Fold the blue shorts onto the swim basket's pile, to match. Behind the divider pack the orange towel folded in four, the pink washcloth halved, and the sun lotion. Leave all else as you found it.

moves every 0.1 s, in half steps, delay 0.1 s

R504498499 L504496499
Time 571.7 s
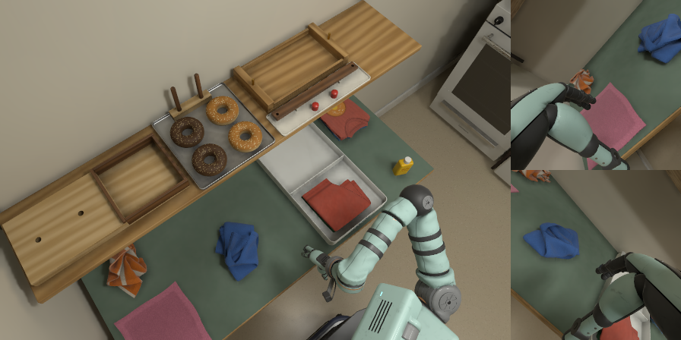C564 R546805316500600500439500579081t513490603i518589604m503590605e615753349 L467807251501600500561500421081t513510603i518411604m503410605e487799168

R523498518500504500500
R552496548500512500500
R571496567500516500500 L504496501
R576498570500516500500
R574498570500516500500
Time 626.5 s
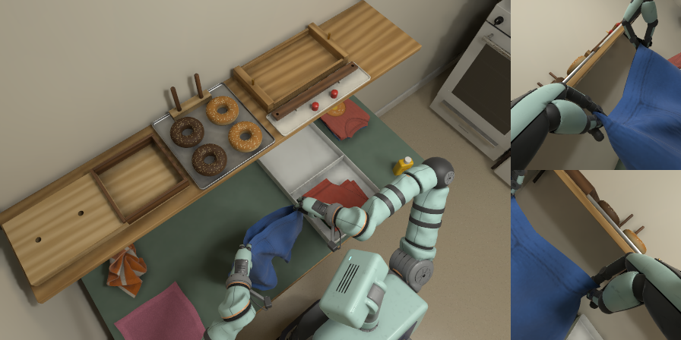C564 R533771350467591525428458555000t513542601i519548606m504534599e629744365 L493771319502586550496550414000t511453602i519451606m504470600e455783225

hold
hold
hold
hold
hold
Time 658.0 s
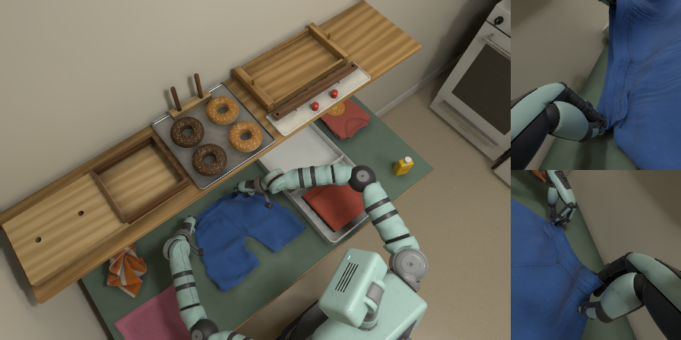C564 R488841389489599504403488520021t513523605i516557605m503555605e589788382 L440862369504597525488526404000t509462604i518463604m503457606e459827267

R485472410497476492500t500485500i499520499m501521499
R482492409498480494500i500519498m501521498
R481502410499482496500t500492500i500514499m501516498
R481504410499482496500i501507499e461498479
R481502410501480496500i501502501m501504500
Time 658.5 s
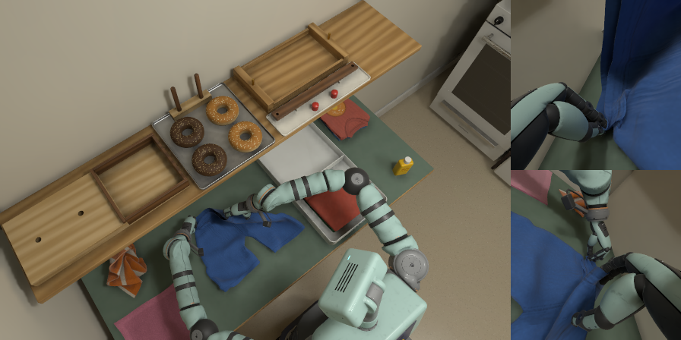C564 R483839364494600501400494500059t513508605i517580603m503580603e581785377 L440862369504597525488526404000t509462604i518463604m503457606e459827267

R482502409501480496500i501498501m501500501
R483504411499482496500i500496502m501498502
R481504411499482498500i500495501m500496501
R481502411501482497500i500495501m500495501
R483502411501482497500i500495501m500495501
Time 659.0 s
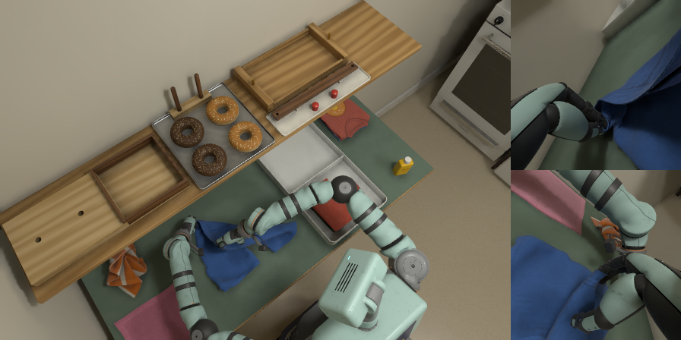C564 R478840339498600501402498482057t513507605i517576605m504577605e570785369 L440862369504597525488526404000t509462604i518463604m503457606e459827267

R482502409499480496500i500495501m500495501
R482504415499482496500m499496500
R486512433499486498500i500497500m500497500
R492518450498490501500m500498500e475514475
R494520458499490503500i502497500m501500500
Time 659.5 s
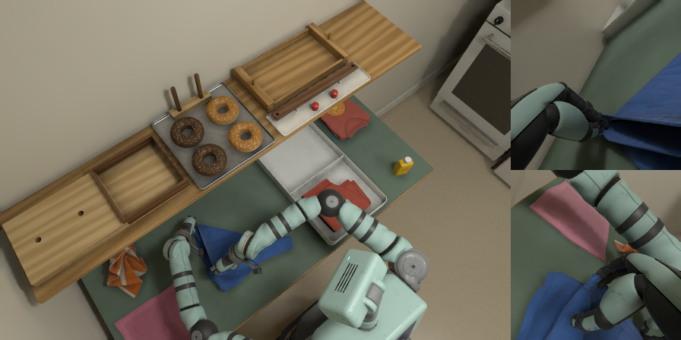C564 R473844320501600501405501469051t513507605i515573605m502570605e560787359 L440861368504597525488525404000t509463604i518464603m503457606e459827267

R494520458499490503500i503496500m502501500 Li496521486
R496520455496490501500i505496500m503502500
R497518453496488501500
R500508462i507495500m504503500
Rm505504500
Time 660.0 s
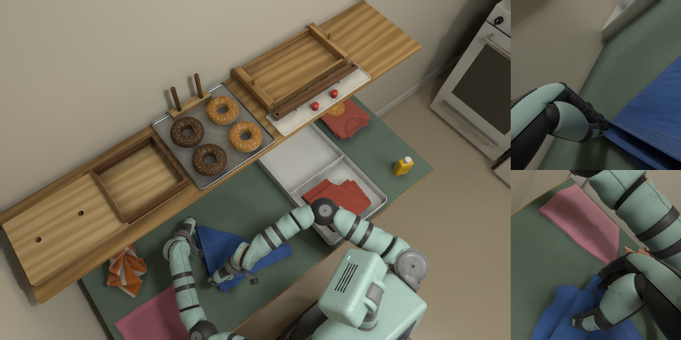C564 R470851313500600502406501466051t513507605i513574605m501567604e555792354 L440861367504597525488525404000t509464604i517465603m503458607e459827266

Ri509493500m506506501
Rm506507501
Ri510492500m506508501
Rm506508501
Ri509491500m506509501
Ri509491500m506510501
Rt500502500i507496500m503503501
R506490485i503497500m500501501
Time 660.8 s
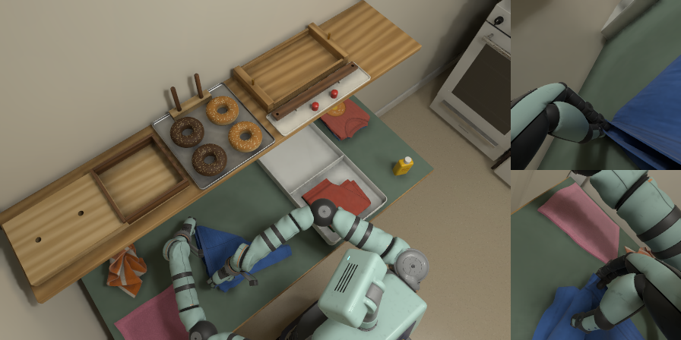C564 R470851313500600502406501466050t513507605i516573605m504568605e555791354 L440861367504597524488525404000t508466604i517466603m504460606e459827266

R500488494494492502500t500513499i501491500m500497500
R497488499494494502500t500503500i502500500m500497501
R496488506494496500500t500505500m501496501
R493488511496498499500t500503500m501496501
R494490513496498501500m501495500
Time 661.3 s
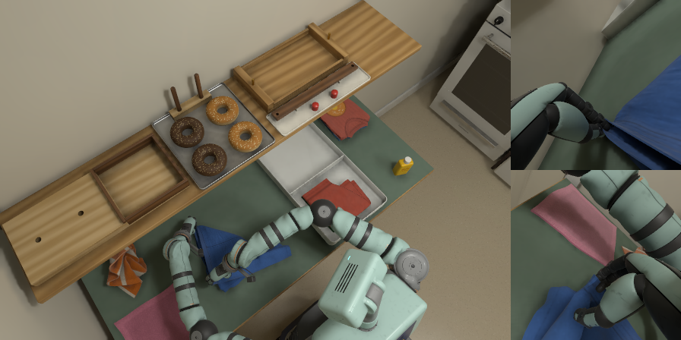C564 R467849316501600500406500467040t513515605i515573605m503561605e555793354 L440861368504597525488525404000t508465604i517465603m503459606e459827267

R498492507t500504500m501495500
Rt500504500m500495500
R504496501m500495500
Rt500504500m500495500
Rt500504500m500495500
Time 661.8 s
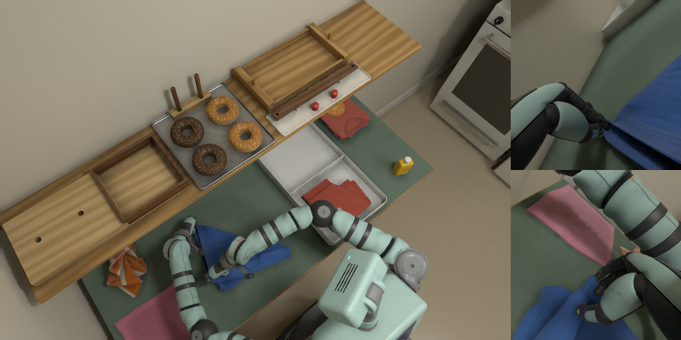C564 R467849317500600499406500466030t513520605i516572605m503554605e555794354 L440862369504597525488525404000t508465604i517465603m503458607e459827267

Rm500495500
Rt499504500m500495500
Rt499504500m500495500
Rm500495500
Rt500504500m500495500
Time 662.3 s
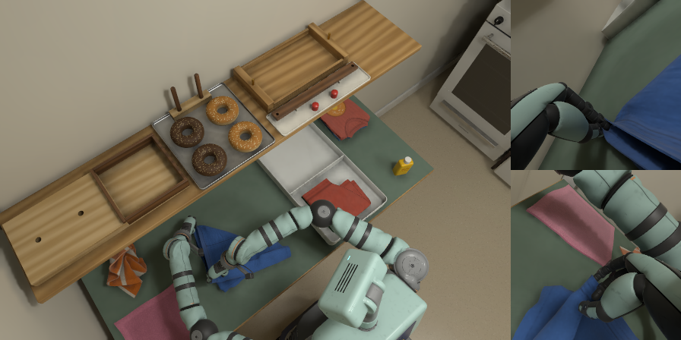C564 R467849317500600499406500466021t512526605i516572605m503547605e555794354 L440862369504597525488525404000t508464604i517465603m503458607e459827267

Rt500504500m500495500
Rt500504500m500494500
Rt500504500m500494500
Rt500504500
Rt500504500
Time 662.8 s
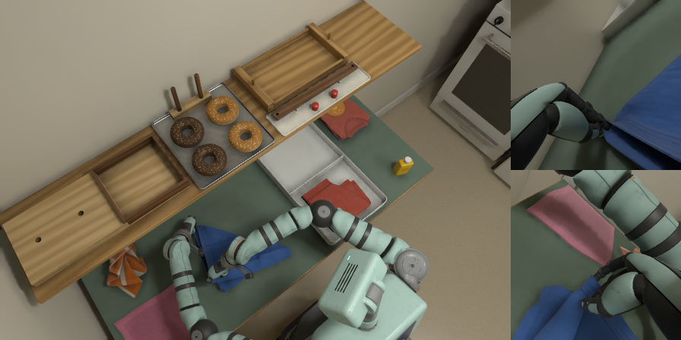C564 R467849317500600499406500466012t513531605i516572605m503539606e555794354 L440862369504597525488525404000t508464604i517465603m503458607e459827267

Rt500504500
Rt500505500
Rt500505500
Rt500506499
Rt500507499i501499500
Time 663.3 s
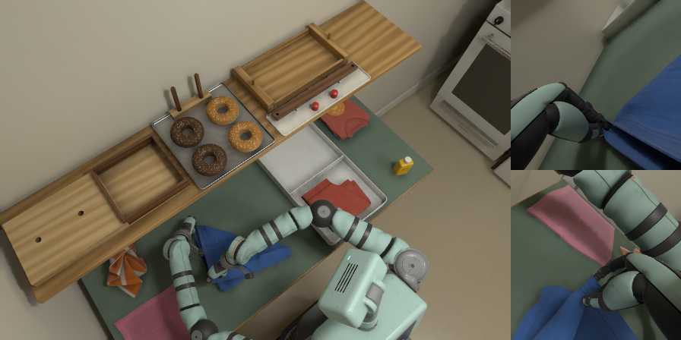C564 R467849317500600499406500466008t513535605i516572605m503539606e555794354 L440862369504597525488525404000t508464604i517465603m503458607e459827267

Rt501512495i501492500m501495497
Rt499502500i502498500m500498499
Rt499502500i502495500
Ri501495500
Ri501495500
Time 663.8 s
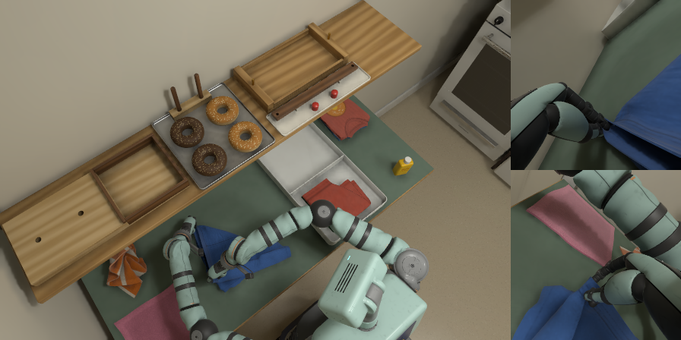C564 R467849317500600499406500466000t514541604i517566605m503537605e555794354 L440862369504597525488525404000t508464604i517465603m503458607e459827267

Ri501495500
Ri501495500
hold
Ri501495500
Ri501495500
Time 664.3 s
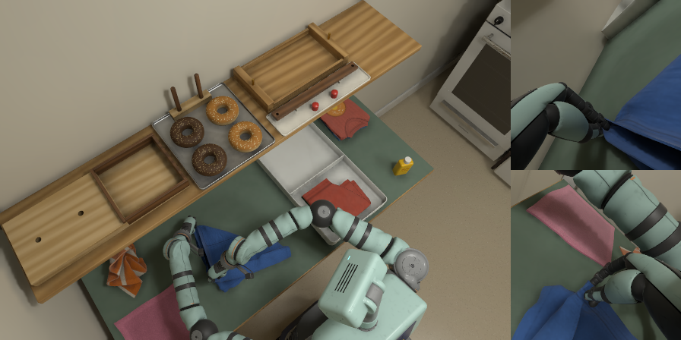C564 R467849317500600499406499465000t514541604i517560605m503538605e555794354 L440862369504597525488525404000t508464604i517465603m503458607e459827267

Ri501495500
Ri501495500
Ri501495500
Ri501494500
Ri501494500
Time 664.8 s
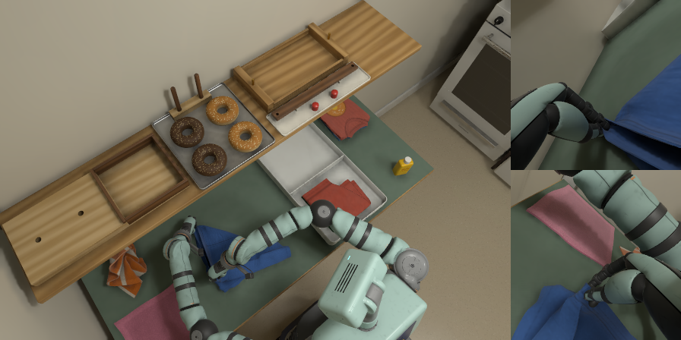C564 R467849317500600499406499465000t514541604i517554606m503537605e555794354 L440862369504597525488525404000t508464604i517465603m503458607e459827267

Ri500493500
Ri500492499
R513490500500502500500i500491499 L504492499
R533478504501506502500t499504498i500491498 L507482496501502502500
R549468509499510503500t501520492i499484494m501495497 L510472491
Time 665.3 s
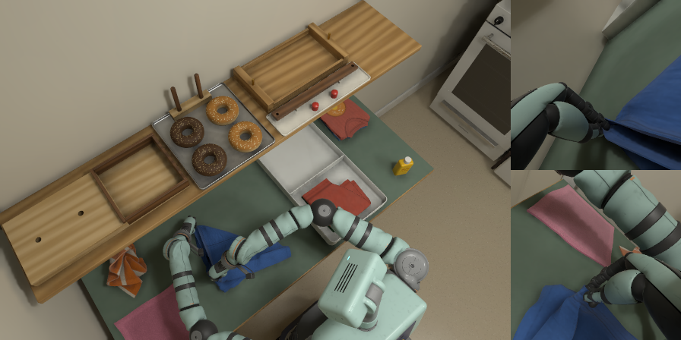C564 R469847317499600499405499467000t514539605i517550607m503537605e557791357 L440860368503597525487525404000t508464604i517465603m503458607e459827266

R558464510499510503500t504533482i499476488m501491494 L511466488500502500500
R558464510499508503500t506539475i498472484m501489492 L510466486500502500500
R557466513499508503500e539458529 L510466484500502500500
R555466513500510500500t505536476e540458525 L510466484500502500500
R555464513500510500500t505534477m501498499e542464524 L511464482500502500500e490480489
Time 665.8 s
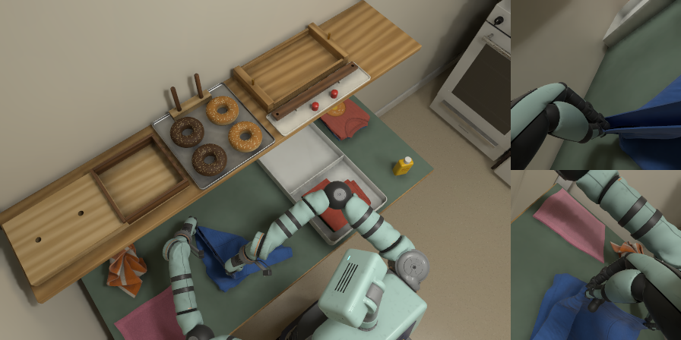C564 R483838321497600499403496476000t515544603i518550607m505527598e568779366 L442852364504597525485525404000t508464604i517465603m503458607e456823262

R554464512501510502500 L513462481500502500500
R554464512499510503500 L514460479500504500500
R555464513498508501500 L513462477
R553464514500508500500m500499499 L513462477498502501500
R549466513501510502500 L515462474498502501500
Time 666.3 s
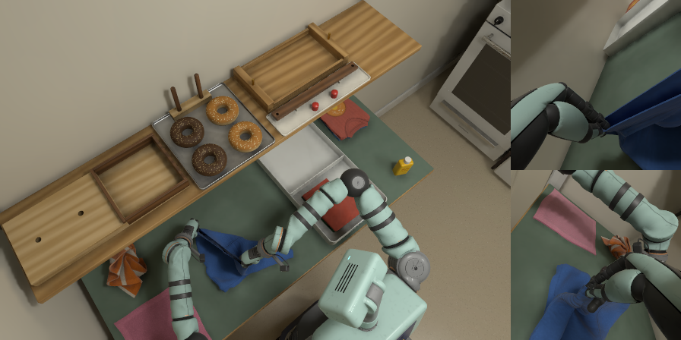C564 R497829325494600499401494485000t514545603i519551607m505527599e581769372 L446843359504597524483524405000t508464604i517464603m503458607e453818256

R549464513501510502500 L516460472500502500500
R549464515500508500500 L518460471500504500500
R546464517500508500500 L520458470
R543466515499510503500 L519458468
R543466515499510503500 L521458468500502500500
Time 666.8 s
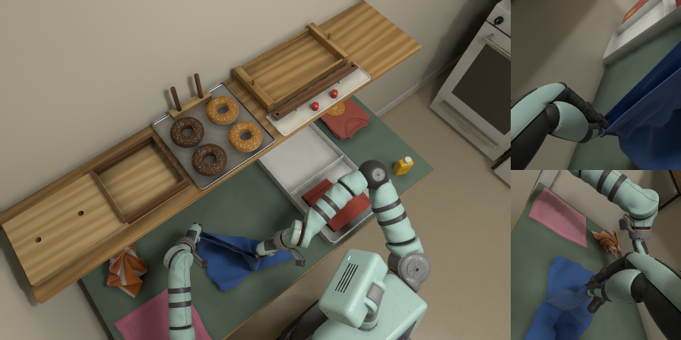C564 R508820329492600500401492494000t515546603i519551607m505527598e594762375 L450833351504597524481524405000t508464604i517464603m503457607e451812248

R543464515501508502500 L523456467498504501500
R540464514501508502500 L524454465
R539464515501510502500 L526454464
R536464513500510500500 L526456464499504498500
R536462513500508500500 L526454464
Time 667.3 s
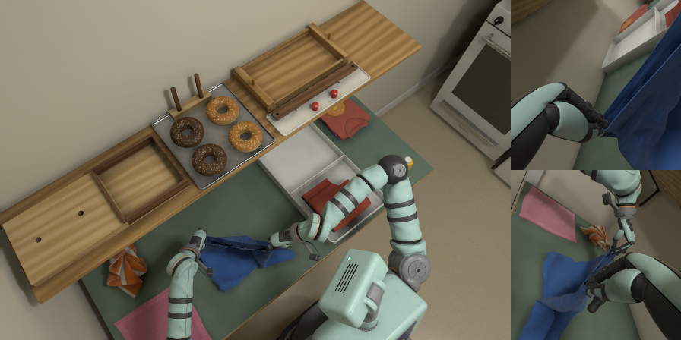C564 R518811334490599501401490503000t515546603i519551607m505527598e606757375 L457821341505597523479523405000t508464604i517464603m503457607e451805240

R536464513501508502500 L528454463498504501500
R534464514501510502500 L532452462
R532462513501510502500 L533452460
R532462513501508502500 L533452460500504500500
R529462511501508502500 L533450460
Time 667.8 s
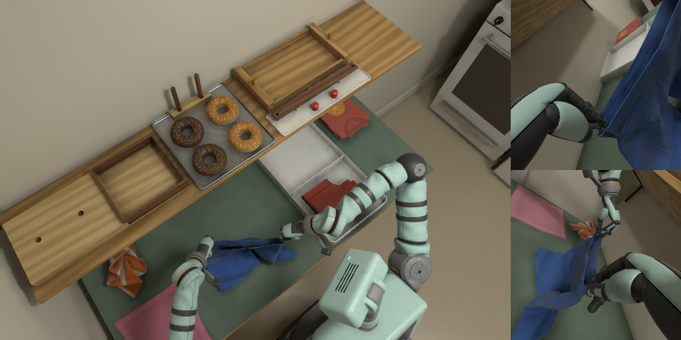C564 R527802338488599502401488511000t515546603i519551607m505527598e618754374 L465810331505597522476523406000t507464604i517464603m503457607e451797231

R529462511501510502500 L534450461
R528462510501510502500 L536450461497502499500
R527462510501510502500 L537450458497504499500
R524460509501508502500 L539448458
R523460507501508502500e527490487 L539448458500504500500
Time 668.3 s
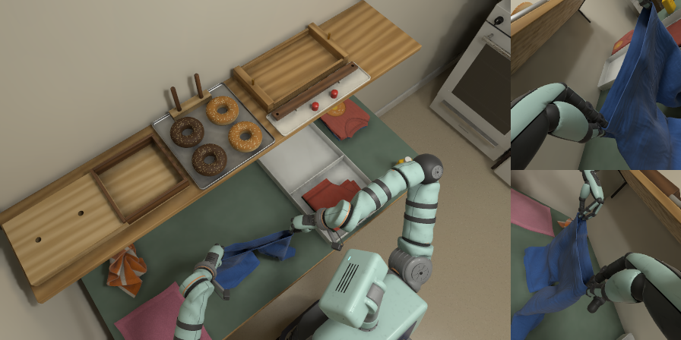C564 R533792341486599503403485520000t515546603i519551607m505527598e628751372 L474797321505598521474522406000t507464604i517464603m503457607e454788224

R523462507501510502500e525488486 L541448459
R521460506501510502500 L541448459498504501500
R521458506501510502500 L543446458
R518460504501510502500 L543446458
R518460503501508502500 L543446458500504500500
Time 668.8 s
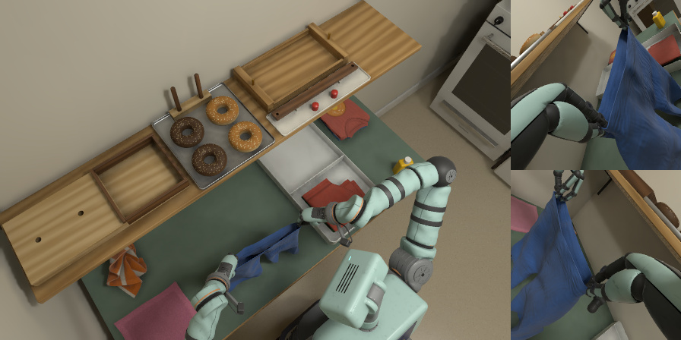C564 R538781343484599505406483529000t515546603i519552607m505527598e634748368 L485783310505598521472521406000t507463604i517464603m503457607e457781218

R515464501501508502500 L539454464m502516490
R511480501 L523474480
Li496521486
L501496497
hold
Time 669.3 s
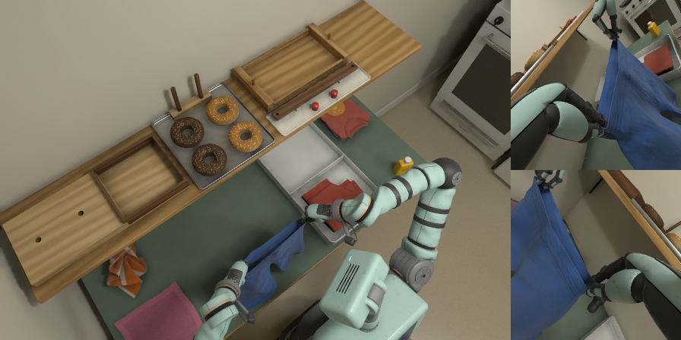C564 R540777344483598505407483532000t515546602i519552607m505527598e636747367 L490778306506598521471521407000t507463604i518464603m503457607e458779217

hold
hold
hold
hold
hold
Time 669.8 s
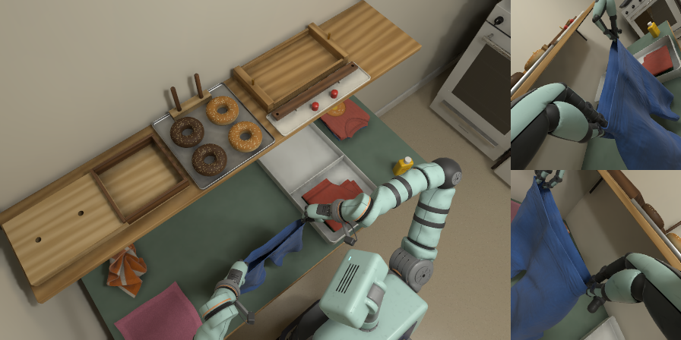C564 R540777344483598506407483532000t515546602i519552607m505527598e636747367 L490778305506598521471521407000t507463604i518464603m503457607e458778217

hold
hold
hold
hold
hold
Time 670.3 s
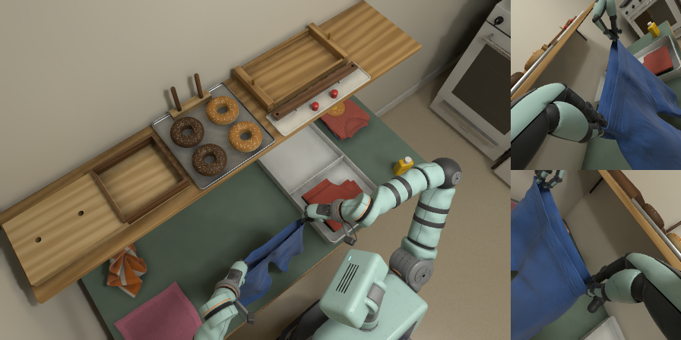C564 R540777344483598506407483532000t515547602i519552607m505527598e636747367 L490778306506598521471521407000t507463604i518464603m503457607e458779217

R502498499
hold
hold
hold
hold
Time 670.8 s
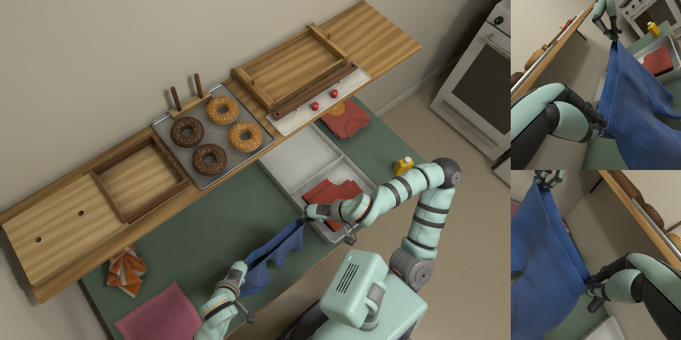C564 R540777344483598506407483532000t515547602i519552607m505527598e636747367 L490778306506598521471521407000t507463604i518464603m503457607e458779217

hold
hold
Rt504530479
hold
hold
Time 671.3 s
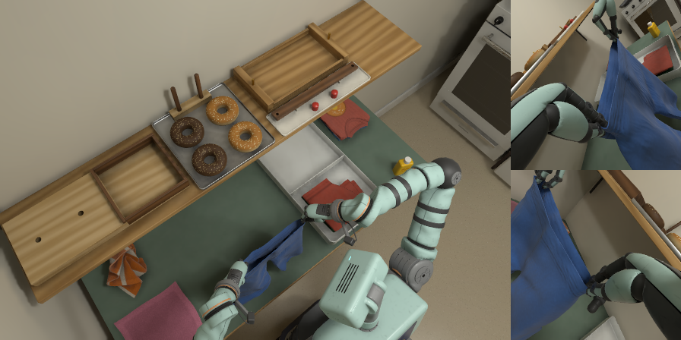C564 R540777344484598506407483532000t515547602i519552607m505527598e636747367 L490778306506598521471521407000t507463604i518464603m503457607e458779217

hold
hold
hold
hold
hold
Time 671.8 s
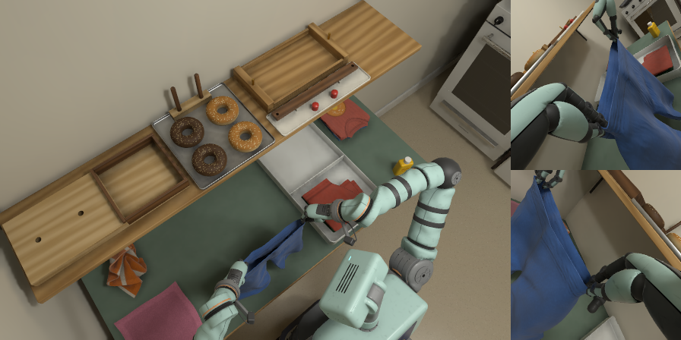C564 R540777344484598506407483532000t515547602i519552607m505527598e636747367 L490778306506598521471521407000t507463604i518464603m503457607e458779217

hold
hold
hold
hold
hold
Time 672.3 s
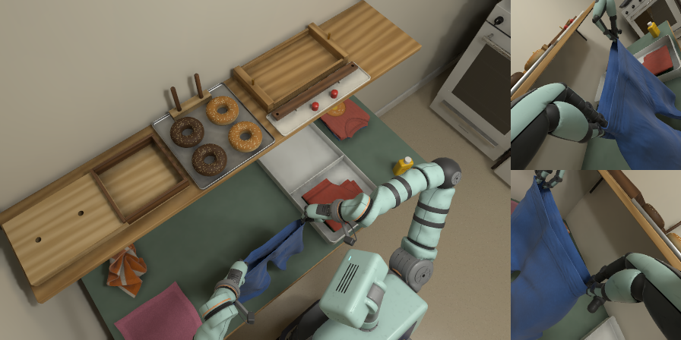C564 R540777344484598506407483532000t515547602i519552607m505527598e636747367 L490778306506598521471521407000t507463604i518464603m503457607e458779217

hold
hold
hold
hold
hold
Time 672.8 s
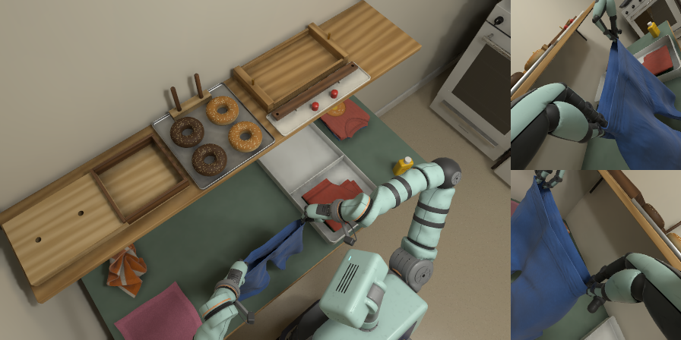C564 R540777344484598506407483532000t515547602i519552607m505527598e636747367 L490778306506598521471521407000t507463604i518464603m503457607e458779217

hold
hold
hold
hold
hold
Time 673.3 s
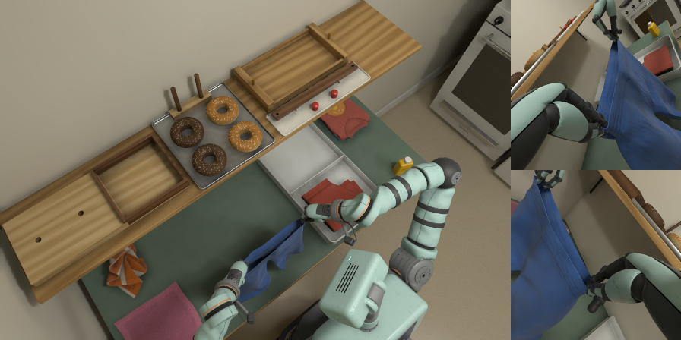C564 R540777344484598506407483532000t515547602i519552607m505527598e636747367 L490778306506598521471521407000t507463604i518464603m503457607e458779217

hold
hold
hold
hold
hold
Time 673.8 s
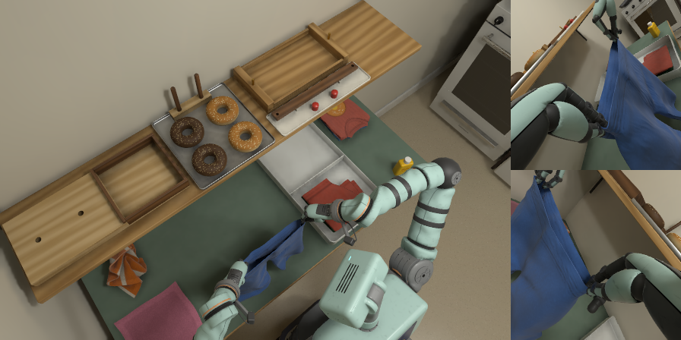C564 R540777344484598506407483532000t515547602i519552607m505527598e636747367 L490778306506598521471521407000t507463604i518464603m503457607e458779217

hold
hold
hold
R505496503 L499494496
R508496506 L494494494
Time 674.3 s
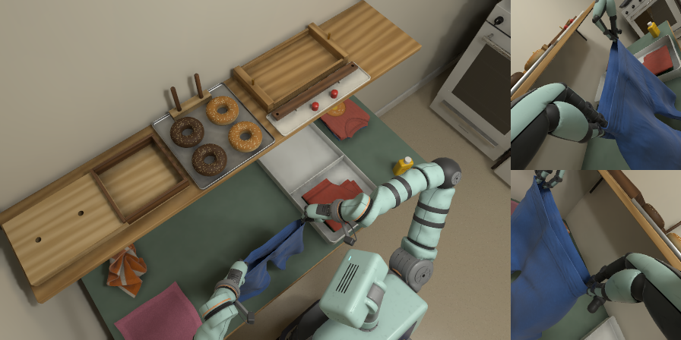C564 R540777344484598506407483532000t515547602i520552607m505527598e636748367 L490777305506598521471521407000t507463604i518464603m503457607e459778217

R509498508 L493494492
R508498506 L493492492
hold
R505498503
hold
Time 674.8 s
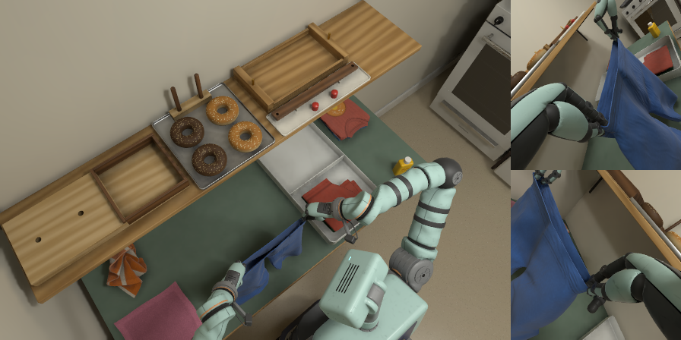C564 R541777345483598505407482532000t514548602i520552607m505527598e637748367 L489777304506598521471522407000t507462603i518462604m503457607e459778216

hold
hold
hold
hold
hold
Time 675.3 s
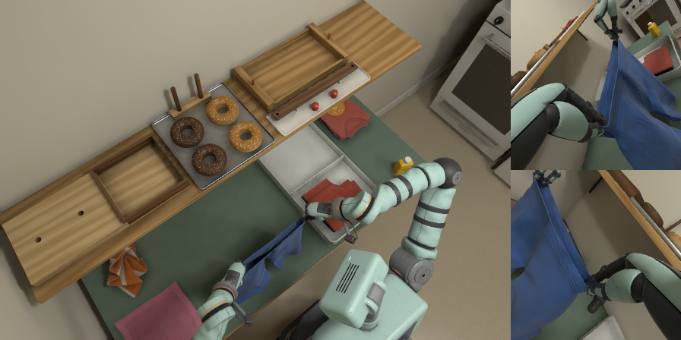C564 R541777345483598505407482532000t514548602i520552607m505527598e637748367 L489777305506598521471522407000t507462603i518462604m503457607e459778216

hold
hold
hold
hold
hold
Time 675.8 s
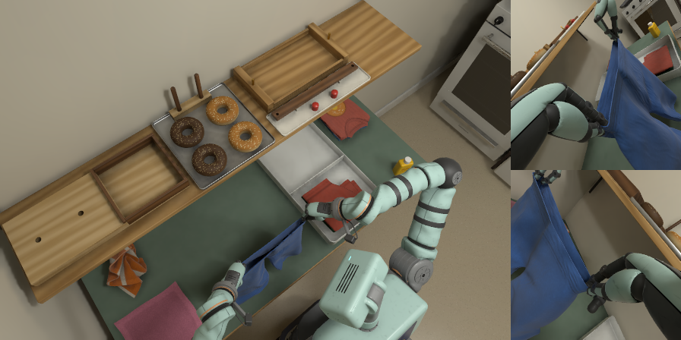C564 R541777345483598505407482532000t514548602i520552607m505527598e637748367 L489777305506598521471522407000t507462603i518462604m503457607e459778216

hold
hold
hold
hold
hold
hold
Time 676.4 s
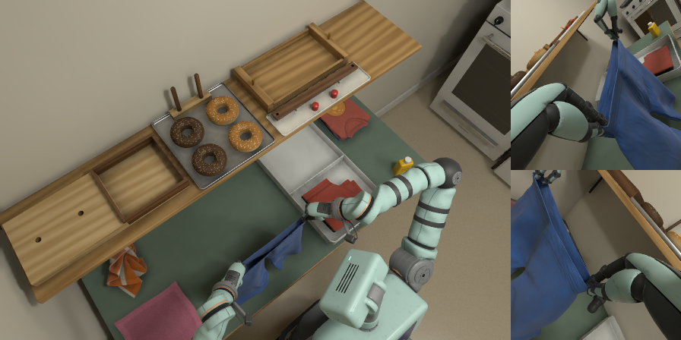C564 R541777345483598505407482532000t514548602i520552607m505527598e637748367 L489777305506598521471522407000t507462603i518462604m503457607e459778216

hold
hold
hold
hold
R511504509500502500500 L506506504498500501500
R520512516500504500500 L513514513
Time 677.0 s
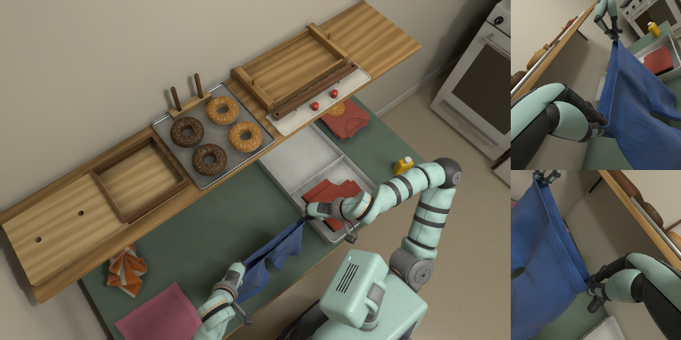C564 R541778345483598505407482532000t514548602i520552607m505527598e638749367 L489778305506598520471521407000t507462603i518462604m503457607e459778217

R521516520502504499500 L516516516
R521518518502504499500 L518516515
R520518516501504497500 L515516514
R520516516501504497500 L515516512500502500500
R520516516502506499500 L515516514
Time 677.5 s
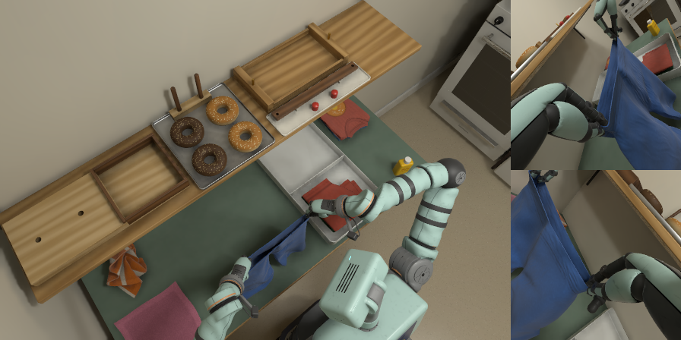C564 R546783350484598506408483535000t514548602i520552607m505527598e642753369 L493783310506598520471521407000t507462603i518462604m503457607e456781222

R518516517500506500500 L513516513500500500500
R501518510500504500500 L497516505
R483520499502504499500 L480518496
R475520494501506497500 L469518489
R474518492 L467518488
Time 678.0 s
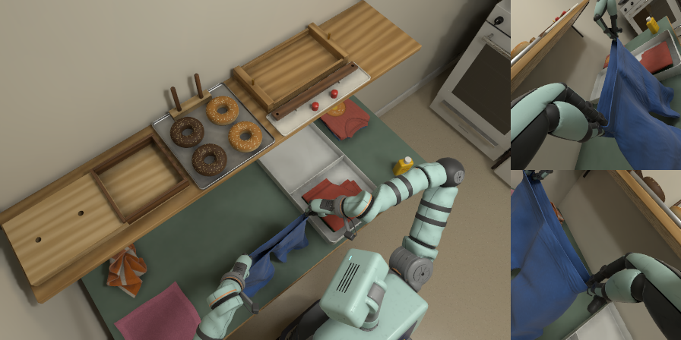C564 R544788352484598507410482539000t514548602i520552607m505527598e642754370 L492788312506598519471520407000t507462603i518462604m503457607e456782222

R475518494502504499500 L469518489
R476520497500506500500 L472518490
R476520497500506500500 L472516490
R475522500 L469518496
R474532517502504499500 L466532513
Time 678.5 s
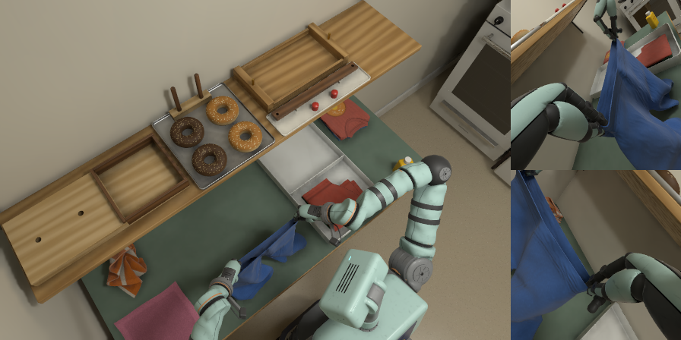C564 R536794350485599507411483543000t514548602i520552607m505527598e631751371 L484794310507598520471521407000t507462603i518462604m503457607e459782213

R473544539 L467544534498498501500
R470552550 L464550545498496501500
R471552552 L465550547501496502500
R474552549 L466548545501496502500e485536539
R474550549 L468548542501496502500
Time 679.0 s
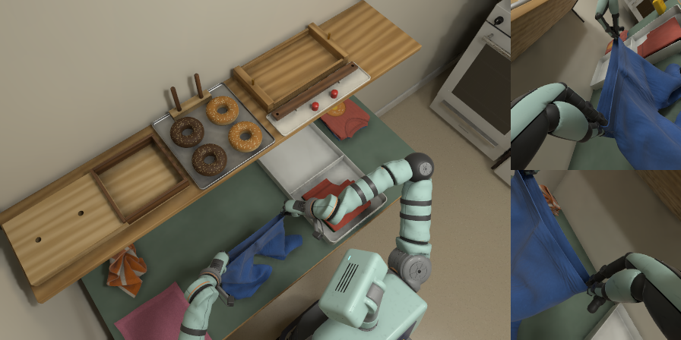C564 R526809362485599508412483544000t514548602i520552607m505527598e621758377 L474809322507598519474520406000t507462603i518462604m503457607e454792222

R472550549501502502500 L468550542501496502500
R472552549 L466550543501496502500
R473552551 L464550544501494502500
R471552552 L466550545
R472550549 L466550545501496502500
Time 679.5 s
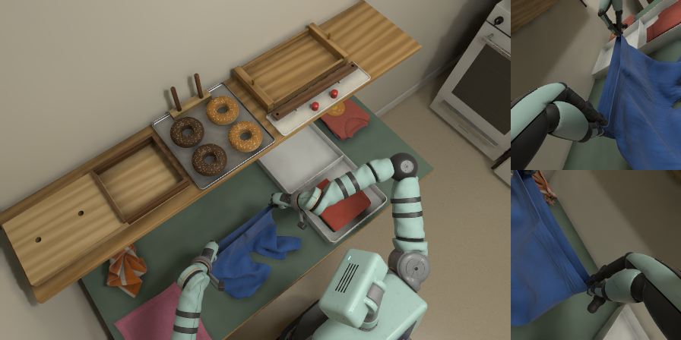C564 R516823374485599507412483545000t514548602i520552607m505527598e614769382 L464824334506598519477520405000t507462603i518462604m503457607e451802233

R472550549 L466550543501496502500
R472552549 L466550543501496502500
R473552551502502499500e467538509 L466550545501494502500
R473550551e464536506 L466550545
R472548549e466538505 L465548541501496502500
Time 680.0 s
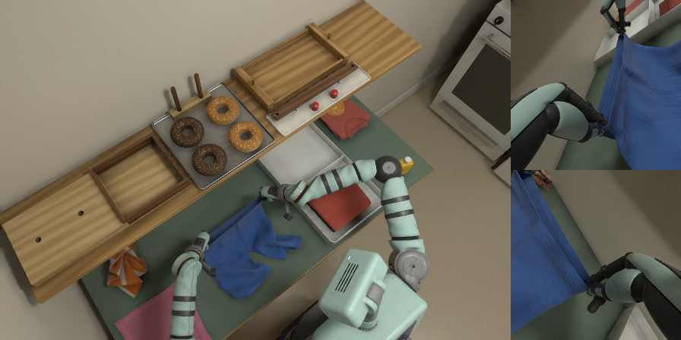C564 R507838387485599507412483545000t514548602i520552607m505527598e606779385 L455838347505598519481520404000t507462603i518462604m503457607e451813245

R478542541503502501500e470536504 L470540535503496501500
R484536535503502503500 L476534529503496501500
R487530532 L478530524503496503500
R487530530 L480530523503496503500
R487532530503500503500 L480528523503494501500
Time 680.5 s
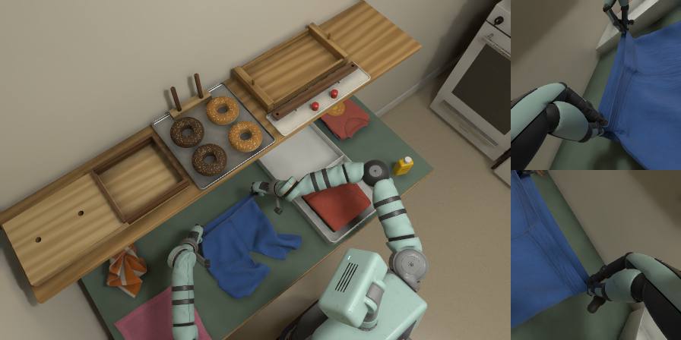C564 R500848396484598508413482545000t514548602i520552607m505527598e599787385 L448849356504598522484522404000t507462603i518463604m503457607e453820253

R485532532 L478530524
R485530532 L478530524503496501500
R487528530503502501500 L480528521503496501500
R491522524 L482520516503498501500
R494514519 L485512513
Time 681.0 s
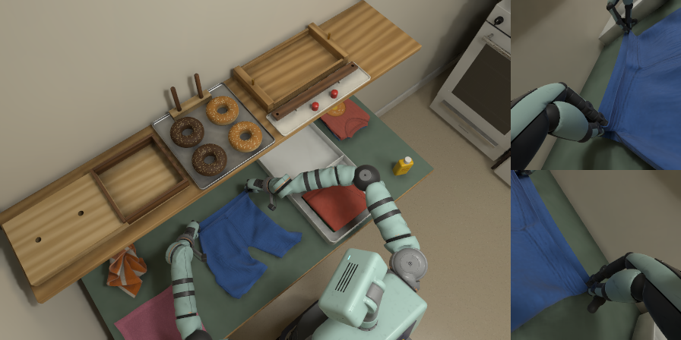C564 R495857403482598509413480545000t514548602i520552607m505527598e594794385 L443857363504597523487524404000t507462603i518463604m503457607e456825260

R494510519 L485508511503498501500
R494510519 L485508511
R496510518 L485508511
R495510516 L489508510503500501500
R499506511 L491504505
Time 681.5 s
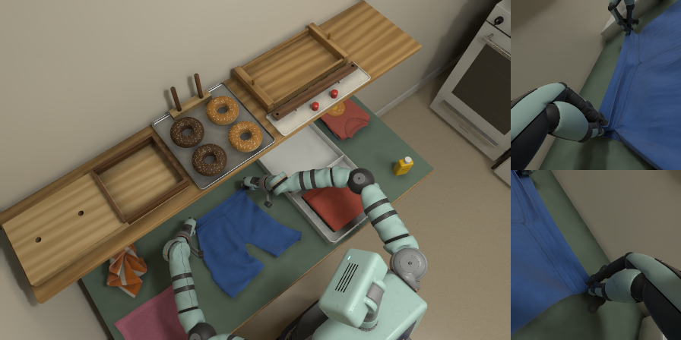C564 R492860407482598509413480545000t514548602i520552607m505527598e590797383 L440861367504597525487525404000t507462603i518463604m503457607e458826265

hold
hold
hold
hold
R514480498 L505478490498500501500
R522460491501504497500e514470504 L514458485496502501500
